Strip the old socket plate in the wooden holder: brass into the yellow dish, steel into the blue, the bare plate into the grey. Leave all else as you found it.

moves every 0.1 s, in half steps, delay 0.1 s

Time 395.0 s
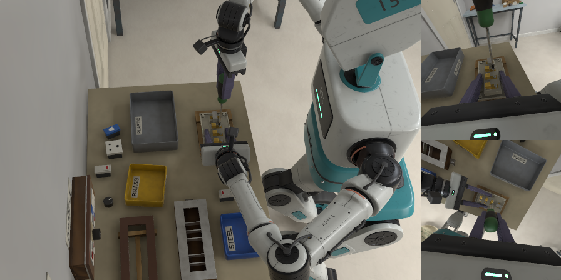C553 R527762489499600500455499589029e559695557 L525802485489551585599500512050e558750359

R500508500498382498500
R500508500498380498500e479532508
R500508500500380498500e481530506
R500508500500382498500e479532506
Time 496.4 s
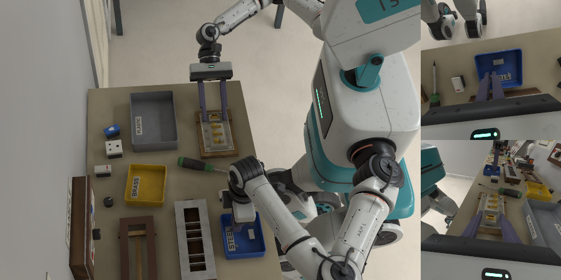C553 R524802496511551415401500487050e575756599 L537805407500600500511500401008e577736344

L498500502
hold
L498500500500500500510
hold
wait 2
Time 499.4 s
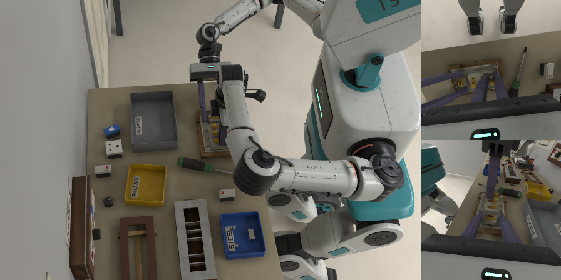C553 R524802496511551415401500487050e575756599 L530800475500600500512500401018e540726401

L500502500500500500490
hold
hold
L498500500
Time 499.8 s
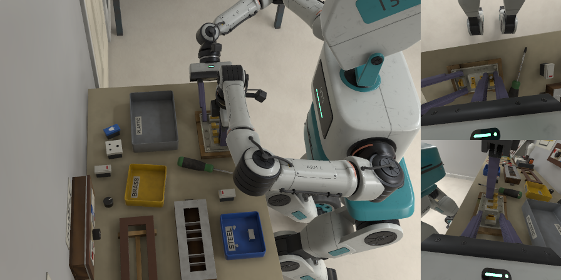C553 R524802496511551415401500487050e575756599 L530800475500600500512500401010e540726401

hold
hold
L498494500500500500497
L498480500
L498472500
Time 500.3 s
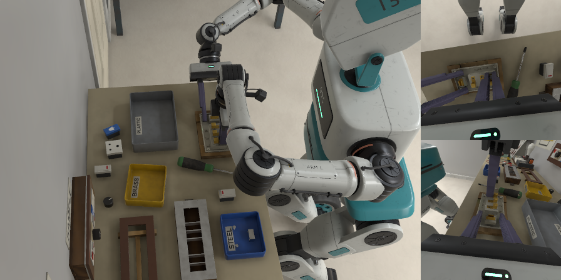C553 R524802496511551415401500487050e575756599 L530798475500600500512500401008e540726401

L500470502
L500478502
hold
L498500500
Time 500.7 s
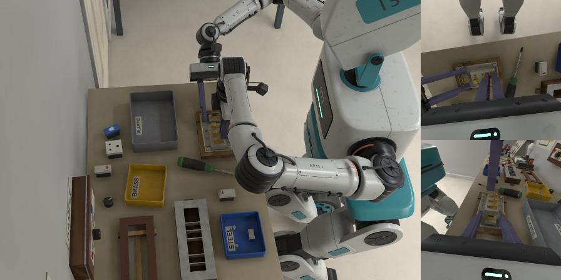C553 R524802496511551415401500487050e575756599 L530793475500600500512500401008e541723401

hold
hold
L502490478
L504480454
L506482428
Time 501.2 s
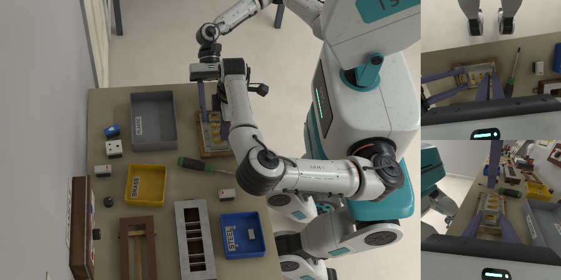C553 R524802496511551415401500487050e575756599 L530791472500600500512500401008e542723399

L508492410
L508498400e534502408
L509500398e542504409
L509500398e546512411
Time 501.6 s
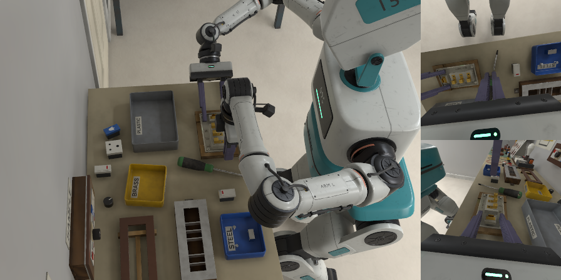C553 R524802496511551415401500487050e575756599 L532789452499600501512501401008e547722381

L509500398498502498500e551514416
L511502399e557514420
L511502399
L509500398
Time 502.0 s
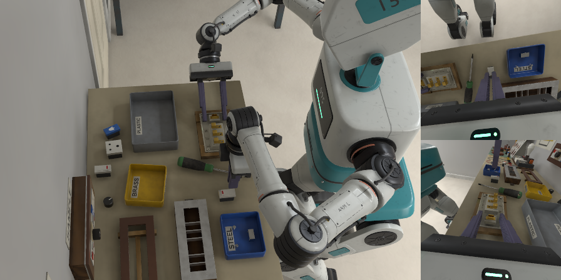C553 R524802496511551415401500487050e575756599 L535789429500600501511501401008e560726361

L508502400
L508510402
L507520412
L505540442
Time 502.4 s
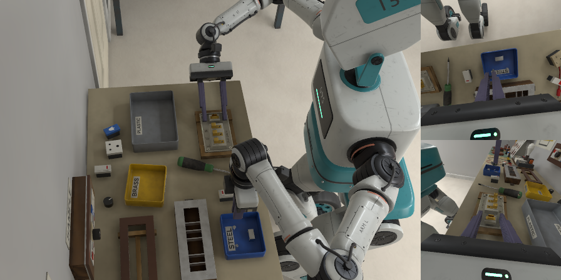C553 R524802496511551415401500487050e575756599 L537790407500600501511501401008e576732346

L502560472
L499562490e508512495
L498550498e502508498
L498526502
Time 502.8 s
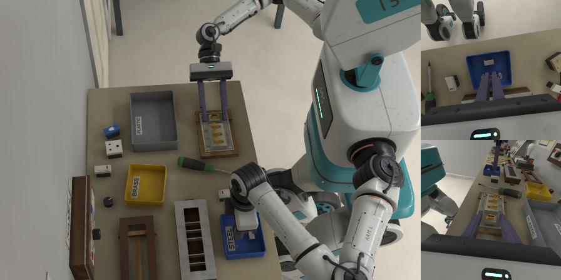C553 R524802496511551415401500487050e575756599 L538802401500600500511500401008e583737341

hold
L500502502
hold
hold
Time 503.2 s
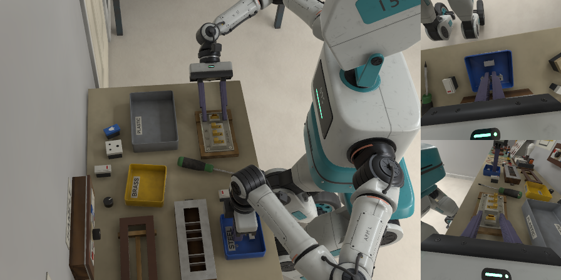C553 R524802496511551415401500487050e575756599 L538805401500600500511500401008e583738341

L498500500
L498500500500502500510
hold
hold
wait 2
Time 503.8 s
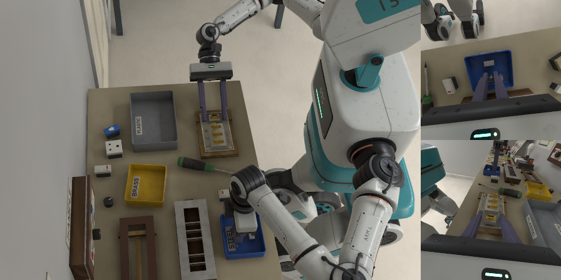C553 R524802496511551415401500487050e575756599 L538804401500600500510500401018e583738341

hold
L500488500
L500464500
L497446512
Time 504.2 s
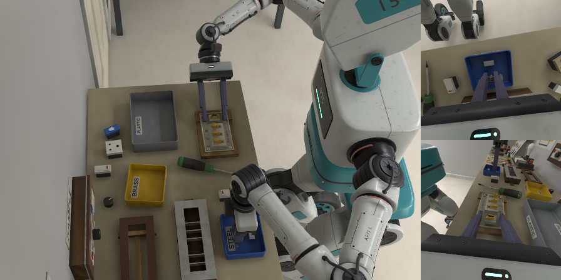C553 R524802496511551415401500487050e575756599 L538802401500600500511500401018e583738341

L493438536
L489452561
L487478583e432464550
L486496597500498500500
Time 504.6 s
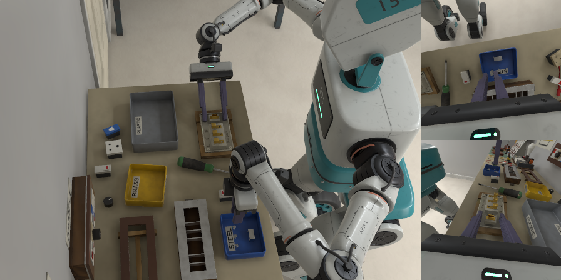C553 R524802495511551415401500487050e575756599 L536791411500600500511500401018e576732345

L484500601
L486502601
L483500603
L484500601e443482584
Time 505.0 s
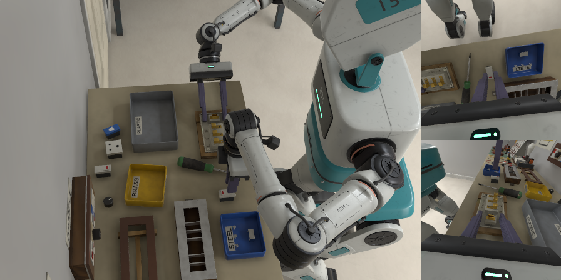C553 R524802495511551415401500487050e575756599 L533791433500600499512499401018e559727361

L486502601e451484586
L486500601e456488589
L484500601e462492591
L484500601
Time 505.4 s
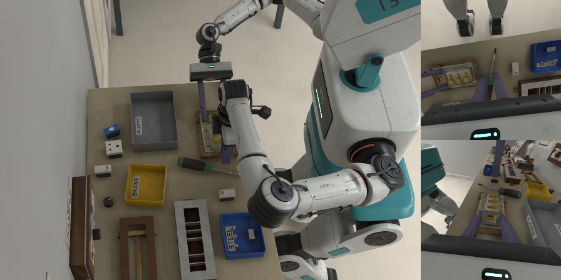C553 R524802495511551415401500487050e575756599 L530790456500600499512499401018e547723381

L486500599502498500500
L484500599
L484500601
L484502601
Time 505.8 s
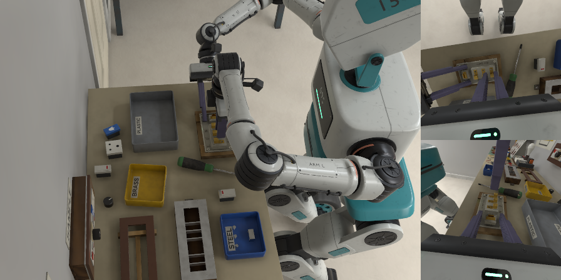C553 R524802495511551415401500487050e575756599 L527790478501600499513499401018e541723402

L484504599
L485516579
L490536545
L493546517
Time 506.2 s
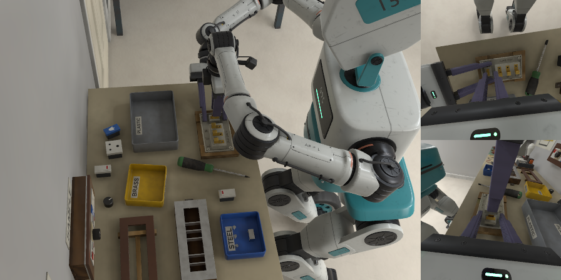C553 R524802496511551415401500487050e575756599 L524793497501600499513499401018e541725424

L496544504
L498530500
L498514498
hold
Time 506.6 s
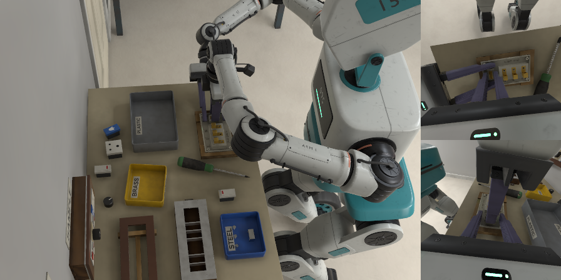C553 R524802496511551415401500487050e575756599 L524801499500600500512500401018e540730426

hold
L498500500500500500482
hold
hold
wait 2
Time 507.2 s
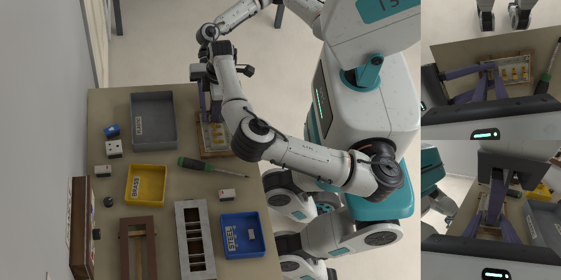C553 R524802496511551415401500487050e575756599 L523801498500600500512500401012e540730425

hold
L500496500
L500484500
L498470502e506478502
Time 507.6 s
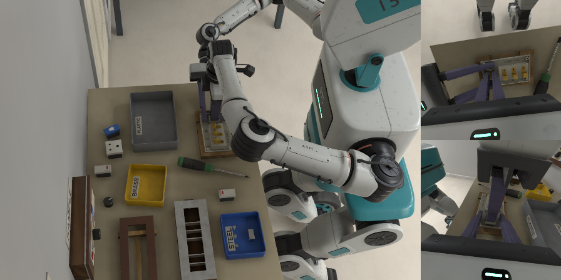C553 R524802496511551415401500487050e575756599 L524800498500600500512500401009e540730425

L498462502
L500468500
L500486500
hold
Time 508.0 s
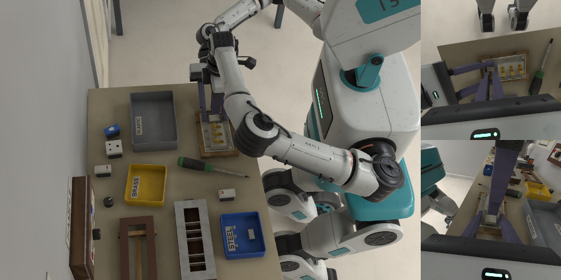C553 R524802496511551415401500487050e575756599 L524793498500600500512500401009e541725425

hold
hold
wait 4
R502502498 L483492485
R503488490 L467482465500502502500
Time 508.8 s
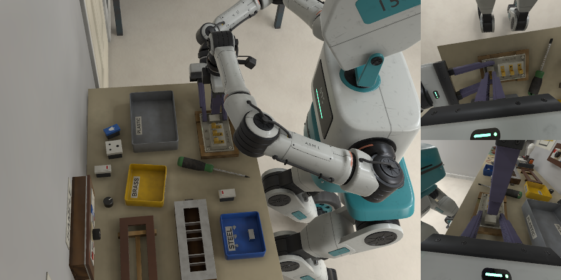C553 R524802496511552415401500487050e575756599 L523793498500600500512500401009e541725425

R505490468 L453482444500504504500
R506500454 L442490427500506504500
R505516466 L436496420500506504500
R501522488 L434500420500504504500
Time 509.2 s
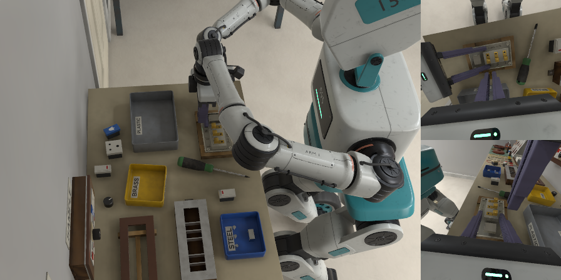C553 R525802488511553416401500487050e572756597 L512789484498600500509501400009e540724416

R500518500 L434500420499504506500
L434502420499506506500
L434502420499506506500
L434502422500504504500
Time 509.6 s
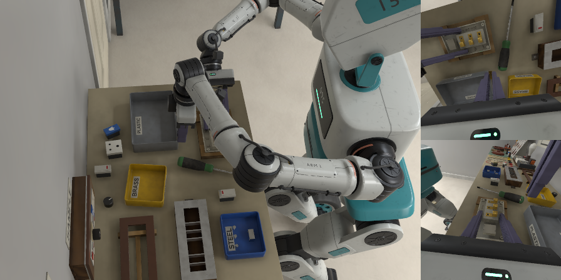C553 R525802488511552415401500487050e571757597 L497789466494600501505501400009e540726403

L432502420500504504500
L432502420499506506500
L432500422499506506500
L434502422499504506500
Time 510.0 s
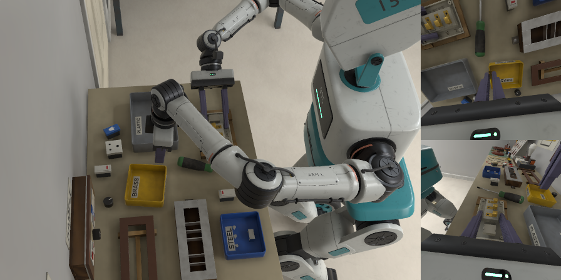C553 R525802488511551415401500487050e571757597 L483789449490599502500502400009e541728394

L438510427499504506500
L443524435500504504500
L463546457500502504500
L484564481
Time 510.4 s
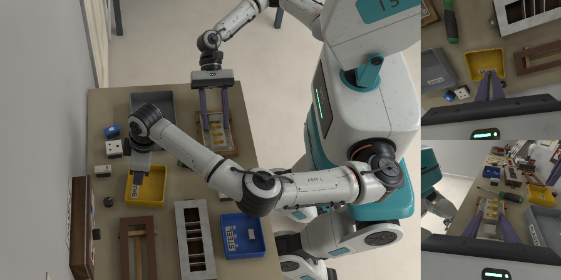C553 R525802488511551415401500487050e571757597 L470793433487599502497502400009e541731391

L494562496
L498550500
L500528502
hold
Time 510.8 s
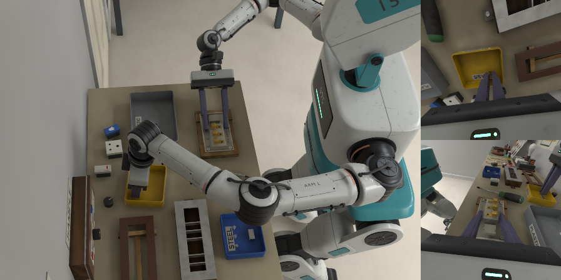C553 R525802488511551415401500487050e571757597 L469805432486599502497501400009e541737389

hold
hold
L498502500500500500514
L498502500500500500509
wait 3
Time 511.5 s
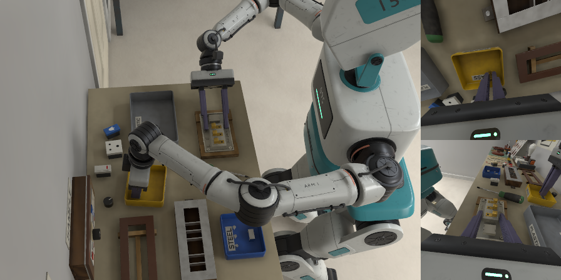C553 R525802488511551415401500487050e571757597 L469805432486599502497502400009e541738389

hold
L500496500
L502478500e502480500
L504456502
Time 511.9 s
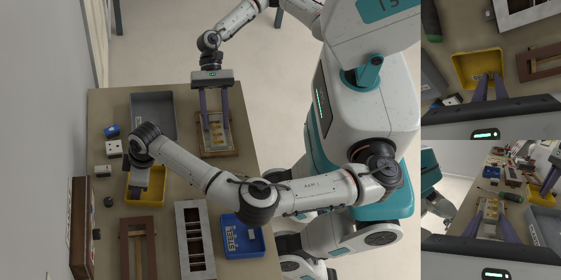C553 R525802488511551415401500487050e571757597 L469805432486599502497502400018e541738389

L515438513500500498500
L528436528500498496500
L546458550500496496500
L561488565501496494500
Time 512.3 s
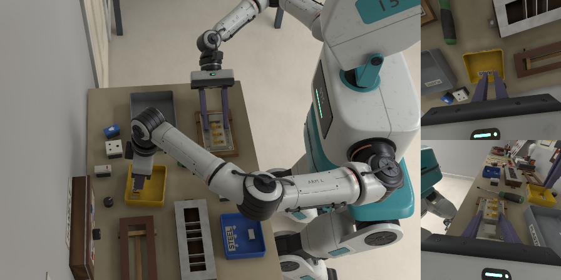C553 R525802488511551415401500487050e571757597 L473793435487599502498502400018e542731389

L566500572499494494500
L568500574499494494500
L570500574501494494500
L568500572501494494500
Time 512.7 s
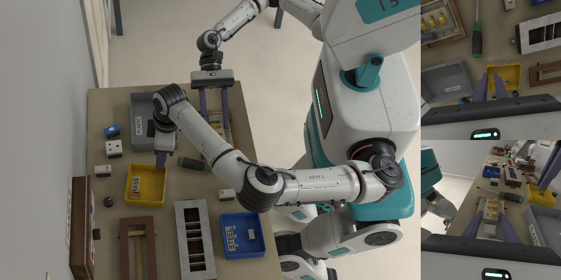C553 R525802488511551415401500487050e571757597 L487791451490600501502501400018e542728392

L568500574501496492500
L568500574501494492500
L568500572501494494500
L568500572501494494500
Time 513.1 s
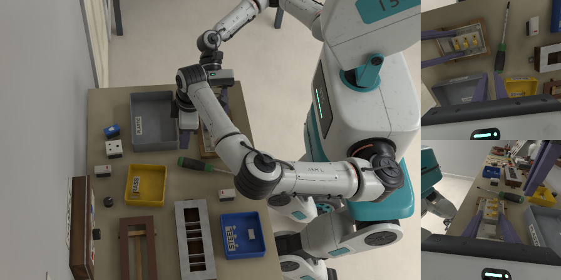C553 R525802488511551415401500487050e571757597 L503791467495600501507501400018e541726400

L568500574501494494500e500486552
L564502572499496494500
L551518556501496494500
L533536537
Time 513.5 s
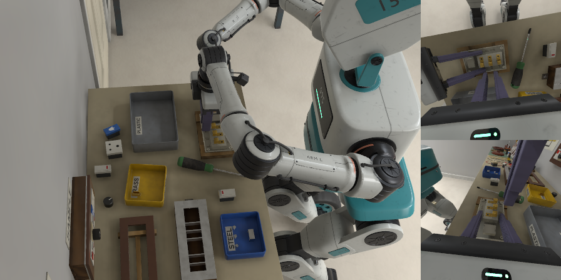C553 R525802488511551415401500487050e571757597 L518791483498600499511500401018e540723411

L517542517
L503536506500500498500
L498522500
hold
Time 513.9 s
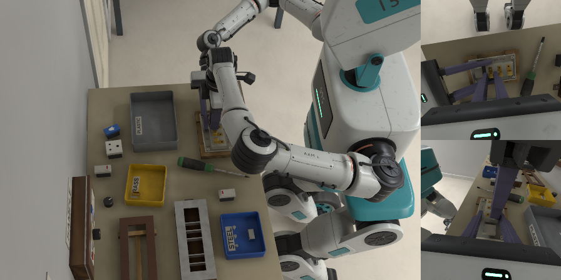C553 R525802488511551415401500487050e571757597 L523798488500600500513500401018e540727415

hold
L500500500500500500482
hold
hold
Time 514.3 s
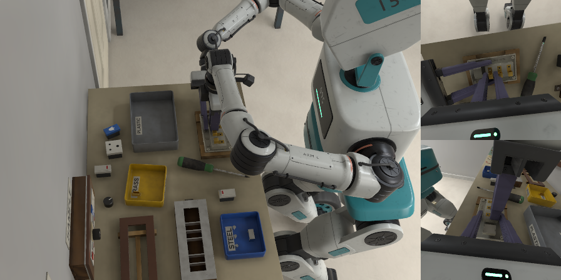C553 R525802488511551415401500487050e571757597 L523799488500600500513500401018e539728415

hold
L498500500
L498492500
L498480500
L498470500
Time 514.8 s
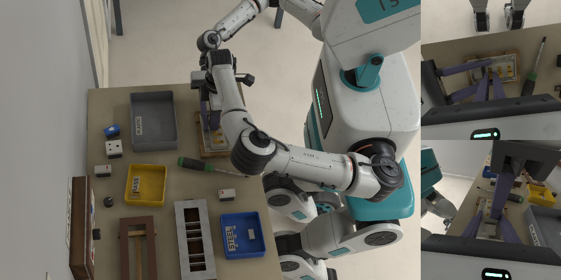C553 R525802488511551415401500487050e571757597 L523799488500600500513500401011e539727415

L498470500
L500482502
hold
hold
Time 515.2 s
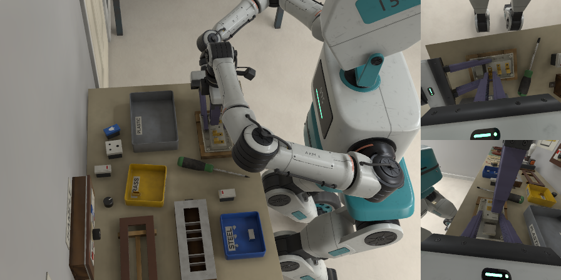C553 R525802488511551415401500487050e571757597 L523793488500600500513500401011e540725415

L498500500
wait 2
L479490484500502502500
L458480468500504504500
L438484451502504504500
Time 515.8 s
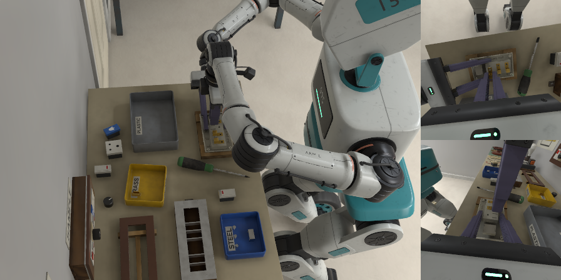C553 R525802488511551415401500487050e571757597 L521792487499600500512500401011e540724414

L421494437502506504500
L413500431499506506500
L413500431499506508500
L413500433499508508500
